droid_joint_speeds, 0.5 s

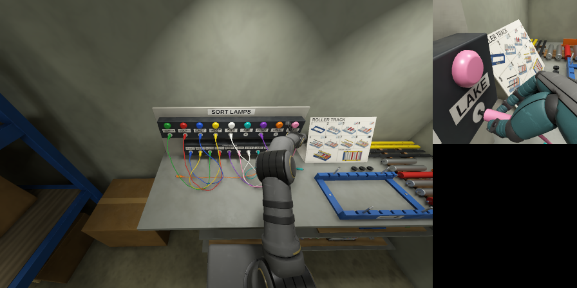R joints -7 48 -44 79 32 7 66, 664 -276 227, 76 4 -64, 5 -100 0, 4, tips 14 28 105, 13 51 105, 6 38 53. Torso joints 581. Base. Head 0 42. Camera 24 159 740, 75 0 -66, 0 -100 0

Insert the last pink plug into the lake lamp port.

[-0.08, 0.08, -0.12, -0.05, 0.02, 0.06, 0.10, 1.00, 0.000, 0.000, 0.000, 0.000, -0.003, 0.000, 0.000, 0.000, 0.000, 0.000, 0.000, 0.000, 0.000, 0.00, 0.00]
